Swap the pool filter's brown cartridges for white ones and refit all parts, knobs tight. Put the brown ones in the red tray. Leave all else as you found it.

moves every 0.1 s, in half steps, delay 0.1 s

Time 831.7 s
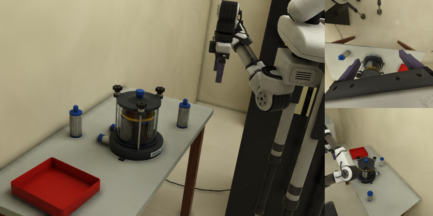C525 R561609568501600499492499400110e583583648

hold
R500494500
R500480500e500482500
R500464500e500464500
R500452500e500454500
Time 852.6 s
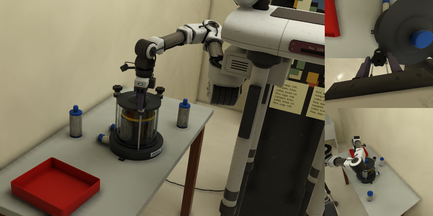C525 R495652581500600500538500593047e560588643

R500500500500622500500e499494498
R499500498498622501500e500502500
R500500500498620501500e503494498
R500500500500620500500e498502501
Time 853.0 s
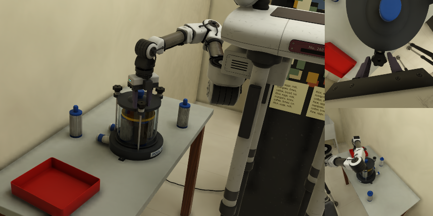C525 R495652581500600500595500530047e560588643

R500500500500596500460
R500500500500550500460
R501500502500514500460
R500500500500500500460
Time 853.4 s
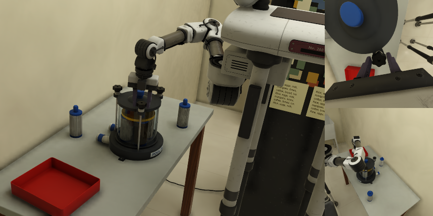C525 R495652581500600500599500487037e560586642

R500500500500498500490
R500500500500500500490
R500500500500474500490e495520506
R500500500500426500500
R500500500500392500500
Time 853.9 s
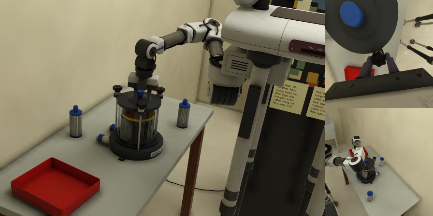C525 R495652581500600500600500500037e560590643

R500500500500380500500
R500500500502380499500
R500500500502380499500e481550508
R500500500502378499500
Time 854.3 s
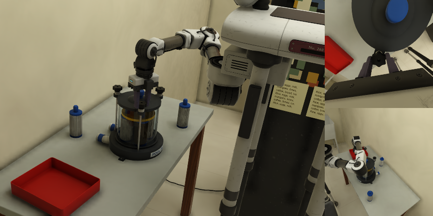C525 R495652581500600500566501575037e557600646

R500500500502378499500
R500500500502378499500e487520499
R500500500502378499500e494504499
R500500500503378500500
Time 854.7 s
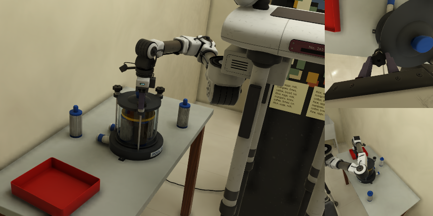C525 R495652581500600499484501599037e556606647

R500500500503378500500e499492498
R500500500504380499500
R500500500503380500500e500484497
R500500500503378500500e499492498
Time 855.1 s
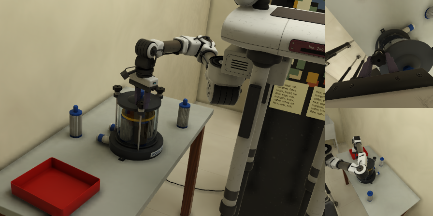C525 R495652581500600499414501551037e555606647

R500500500503378500500
R500500500503378500500e497500500
R500500500503378500500e501498502
R500500500501378502500e506486498
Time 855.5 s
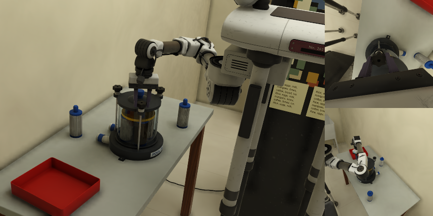C525 R495652581501600499406500466037e555606647

R500500500501378502500e502498499
R500500500503380500500e496508501
R500500500502380499500e501496502
R500500500500378500500
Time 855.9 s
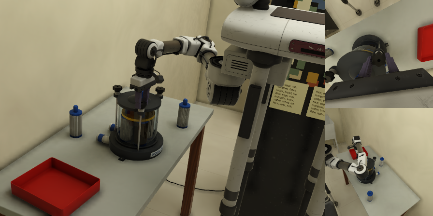C525 R495652581500600500465500406037e555606647

R500500500502378499500
R500500500502404499500
R500500500500452500500
R500500500500486500500
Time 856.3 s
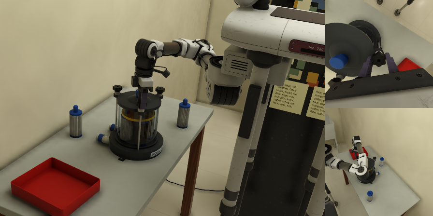C525 R495652581500600500538500408037e554611647

hold
hold
R500500500501500502510
hold
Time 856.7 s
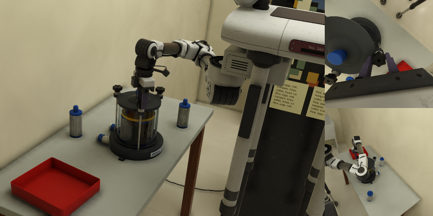C525 R495652581500600500540500408037e554611647

hold
hold
hold
hold
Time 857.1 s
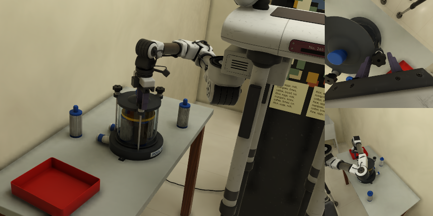C525 R495652581499600500540500408047e554611647

R500500500500526500500
R500500500500572500500
R500500500500608500500e512452496
R500500500500620500500
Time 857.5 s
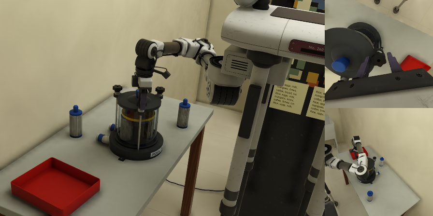C525 R495652581500600500497500400047e555606647

R500500500498622501500
R500500500498620501500
R500500500498620501500
R500500500498620501500
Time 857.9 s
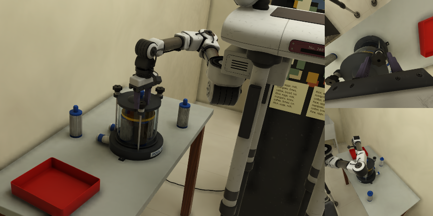C525 R495652581500600500422500438047e558596645

R500500500498622501500
R500500500498622501500
R500500500500620500500e504474492
R500498500500620500500e504484495
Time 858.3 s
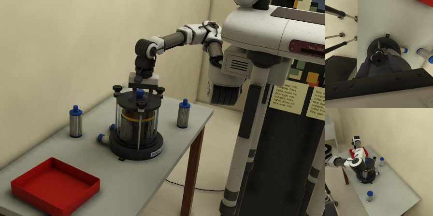C525 R495652581500600500402500520047e560588643

R500500500500620503500e500502500
R500500500500622503500e503494498
R500500500498622501500e501504502
R500500500500620500500e500498500
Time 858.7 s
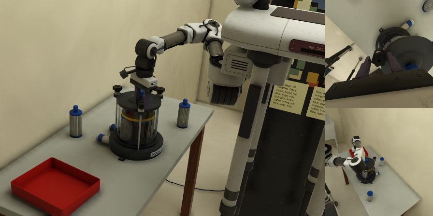C525 R495652581500600500453500588047e560587643

R500500500500620500500e495510503
R500500500500620500500e497500500
R500500500498622501500e500504500
R500500500500622503500e506492498
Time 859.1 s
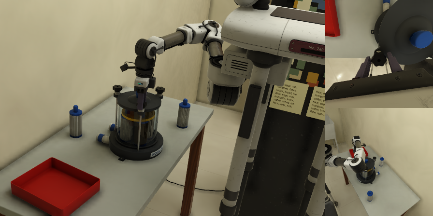C525 R495652581500600500537500593047e560588643

R500500500501620502500e498502501
R500500500500620500500e499494498
R498500501498622501500e498506501
R500500500498622501500
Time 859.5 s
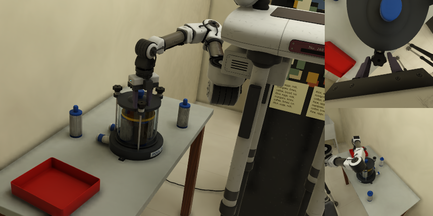C525 R495652581500600500595500531047e560588643

R500500500500594500460e504478492
R500500500500548500460
R500500500500514500460
hold
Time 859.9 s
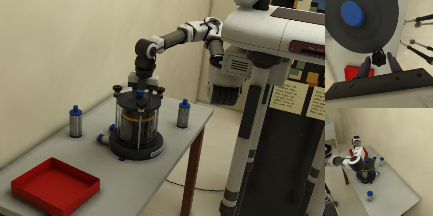C525 R495652581500600500599500488038e561585642

R500500500500500500462
hold
R500500500500474500500
R500500500500426500500
R500500500502392499500
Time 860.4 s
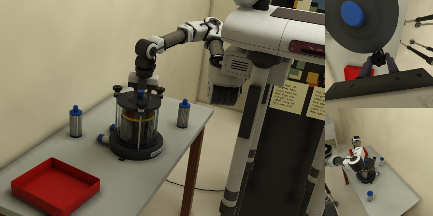C525 R495652581500600500600500501037e560587643

R500500500502380499500
R500498500502378499500e483554514
R500498500502378499500
R500498500502380499500
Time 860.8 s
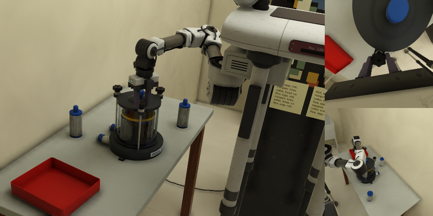C525 R495652581499600500564501577037e558599646

R500498500502380499500
R500498500502378499500
R500498500503378498500e490516503
R500498500504378499500e492502499
